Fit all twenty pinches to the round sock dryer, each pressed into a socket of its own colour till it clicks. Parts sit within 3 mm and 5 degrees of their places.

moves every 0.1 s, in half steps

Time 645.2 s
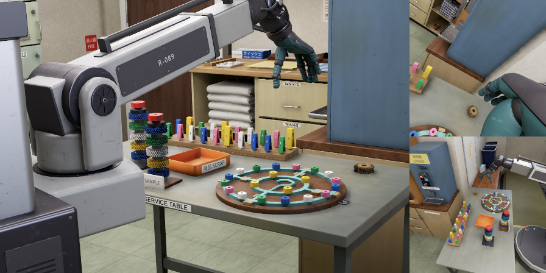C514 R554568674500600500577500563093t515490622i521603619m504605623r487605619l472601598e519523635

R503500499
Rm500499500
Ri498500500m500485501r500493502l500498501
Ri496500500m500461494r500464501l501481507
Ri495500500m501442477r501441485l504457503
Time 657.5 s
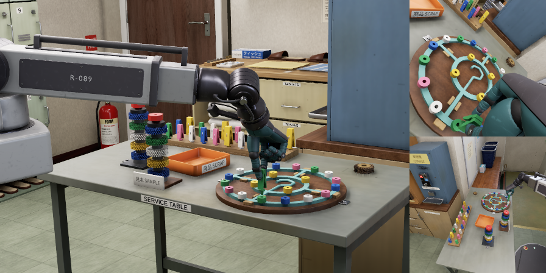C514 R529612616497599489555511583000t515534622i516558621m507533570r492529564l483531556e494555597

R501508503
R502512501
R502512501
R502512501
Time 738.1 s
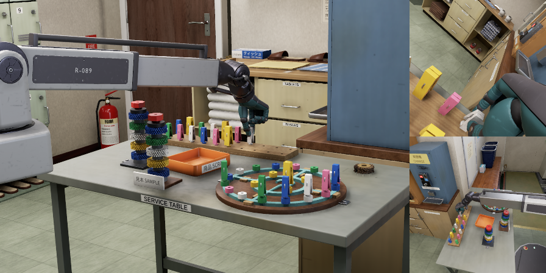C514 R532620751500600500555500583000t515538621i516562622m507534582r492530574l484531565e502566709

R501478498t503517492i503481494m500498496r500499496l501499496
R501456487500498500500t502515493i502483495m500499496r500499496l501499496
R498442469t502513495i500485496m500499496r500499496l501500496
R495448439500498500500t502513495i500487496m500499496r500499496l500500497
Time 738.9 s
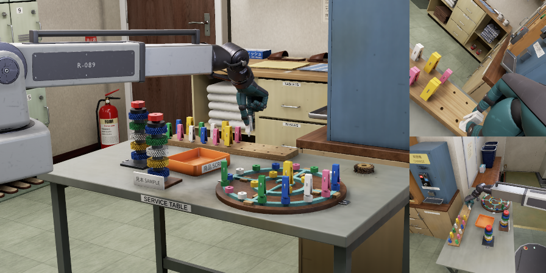C514 R529605724501600500552500585000t516536622i516561622m507532572r492528566l484530557e498553686

R490492394497496501500t501512495i501490497m500501498r500500497
R490494394497496501500m500501498
R489496396497496501500t501511496r500501498
R489498396497496501500
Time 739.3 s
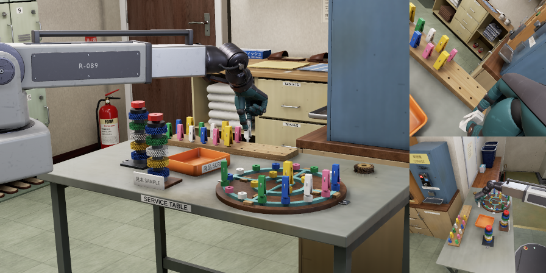C514 R526603701500600499550501587000t515537621i516562622m507533570r492528564l483531556e495551666

R490500394499496502500
R490502394499496502500
R491502397497496501500
R491502397497496501500
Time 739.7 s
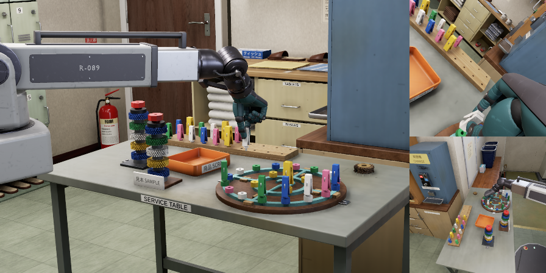C514 R524604678500600499547501588000t515537621i516562622m507533570r492529564l483531556e492551645

R491502397497496501500
R490502394497496501500
R492504395497496501500
R491506397497496501500
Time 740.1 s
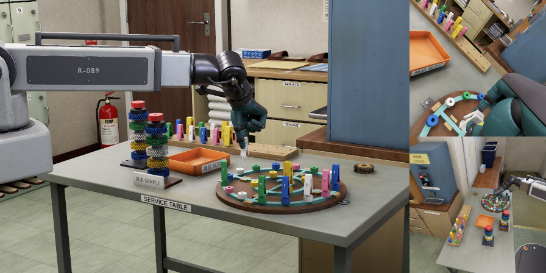C514 R521604655500600498544501590000t515537621i516562622m507533570r492529564l483531556e489551626

R491508397497496501500
R491510397497496501500
R490512398497496501500
R492518406
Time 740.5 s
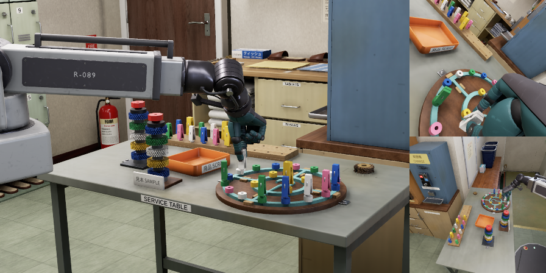C514 R519606633500600498542502591000t515537621i516562622m507533570r492529564l483531556e486552607

R494526420
R498530452
R500528480
R502518494
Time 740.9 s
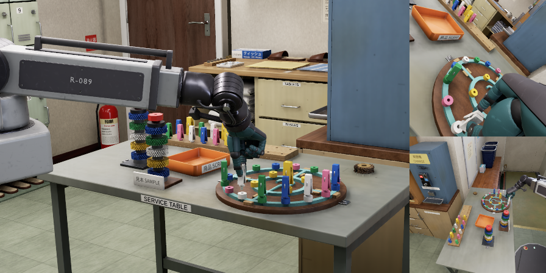C514 R518612623500600498542502591000t515537621i516562622m507533570r492529564l483531556e485557598

hold
hold
hold
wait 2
R500500504
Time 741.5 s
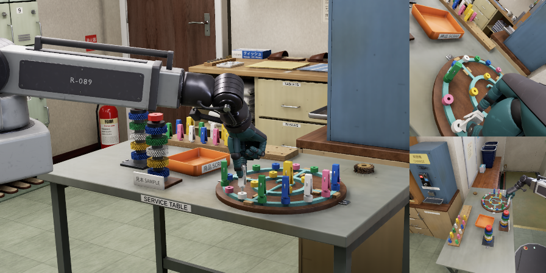C514 R518612623500600497542503591000t515537621i516562622m507533570r492529564l483531556e486557598

Rt501510496
hold
hold
R503504499504500500500
R503508499507500499500
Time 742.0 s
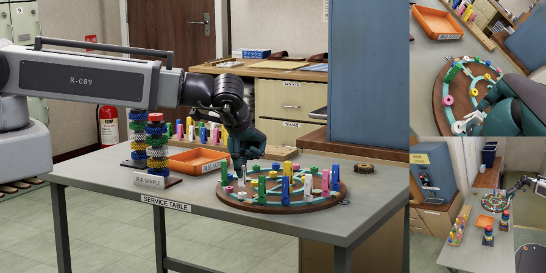C514 R518612624500600499542501591000t515536621i516562622m507533570r492529564l483531556e486558598

R503512499
R502512501502500501500
R502512501
R502512501
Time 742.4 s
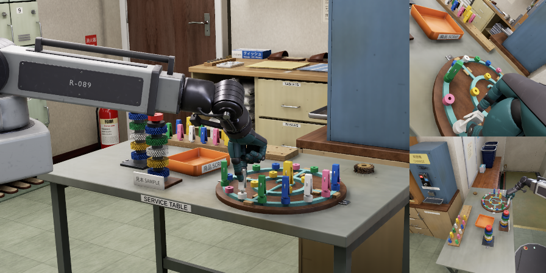C514 R518615623500600501542499591000t515536621i516562622m507533570r492529564l483531556e486560597

hold
hold
hold
R499508502t502520491i504479493m500500502l501500502
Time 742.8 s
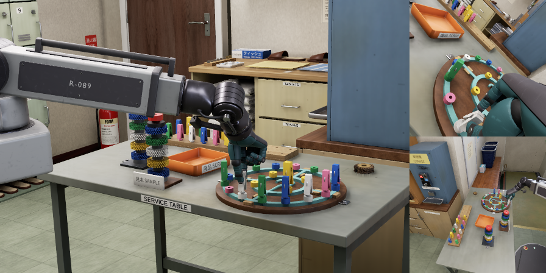C514 R518616623500600501542499591000t515536621i516562622m507533570r492529564l483531556e486561597

R499514502t504532482i506466485
R502522501t505535479i507462481m500500501
R502530501i506461481m500500499l500500501
R502530501t506535478i506462481
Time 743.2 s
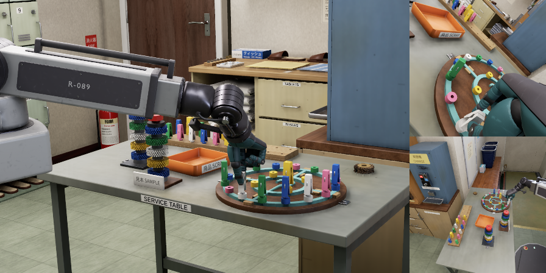C514 R518617623500600501542498591000t514538620i517561622m507533572r492529565l483531557e486562597

R504530502
R504522502m500500499l501500500
R504516502
R504514502
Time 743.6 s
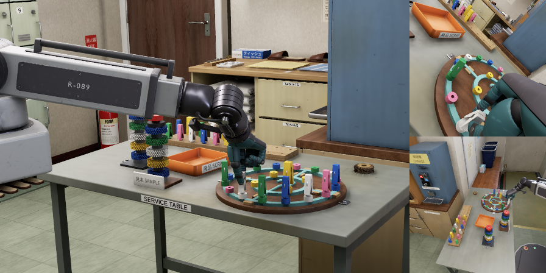C514 R518617623500600501542498591000t514538620i516561622m507533570r492529564l483531557e486562597

hold
hold
R504506500
R504498500
R502498501
